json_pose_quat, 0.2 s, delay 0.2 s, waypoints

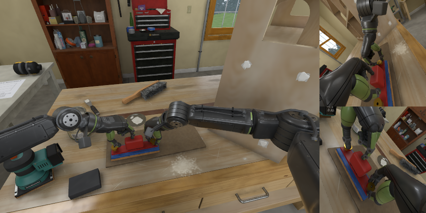R 535 -82 63, 0 1 -100, 87 50 0, 18, tips 13 31 124, 24 64 126, 5 64 125, -10 40 61, -21 40 55. L 525 28 101, 7 -23 -97, -33 92 -24, 25, tips 15 -19 124, 15 -74 126, 6 -43 74, -10 -40 66, -22 -39 59. Base. Head -12 36. Camera 108 -18 553, 79 -17 -59, -21 -98 0
{"right": {"position": [0.535, -0.082, 0.063], "rotation": [0.005, -0.499, -0.866, -0.004], "gripper": 0.018, "thumb": [0.013, 0.031, 0.124], "index": [0.024, 0.064, 0.126], "middle": [0.005, 0.064, 0.125], "ring": [-0.010, 0.040, 0.061], "little": [-0.021, 0.040, 0.055]}, "left": {"position": [0.525, 0.028, 0.101], "rotation": [0.017, -0.168, 0.978, -0.118], "gripper": 0.025, "thumb": [0.015, -0.019, 0.124], "index": [0.015, -0.074, 0.126], "middle": [0.006, -0.043, 0.074], "ring": [-0.010, -0.040, 0.066], "little": [-0.022, -0.039, 0.059]}, "base": [0.000, 0.000, 0.000], "head": [-0.209, 0.630]}

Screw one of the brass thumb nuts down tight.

{"right": {"position": [0.534, -0.080, 0.060], "rotation": [0.005, -0.791, -0.611, -0.002], "gripper": 0.004, "thumb": [0.017, 0.052, 0.116], "index": [0.022, 0.051, 0.122], "middle": [0.005, 0.051, 0.120], "ring": [-0.010, 0.041, 0.058], "little": [-0.021, 0.040, 0.053]}, "left": {"position": [0.523, 0.031, 0.089], "rotation": [0.013, -0.175, 0.979, -0.100], "gripper": 0.023, "thumb": [0.015, -0.018, 0.124], "index": [0.016, -0.070, 0.126], "little": [-0.021, -0.039, 0.060]}, "base": [0.000, 0.000, -0.001]}
